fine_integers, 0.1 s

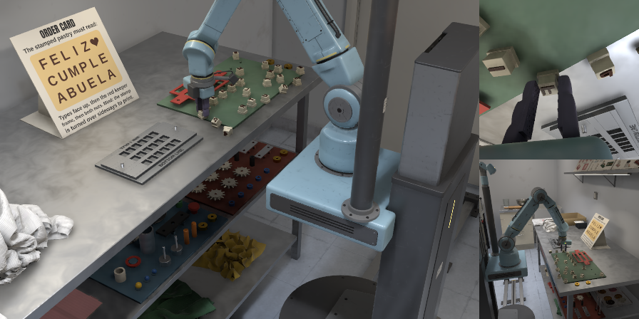R 487 41 882, -2 -1 -100, -93 37 1, 23. Base. Camera -457 1304 1739, 46 -70 -55, -84 -54 -1
48750,4083,88225,17599,-25813,-29,2346,0,0,0

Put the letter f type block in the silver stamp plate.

48890,3944,88108,17614,-25818,-4,2346,3,-27,0
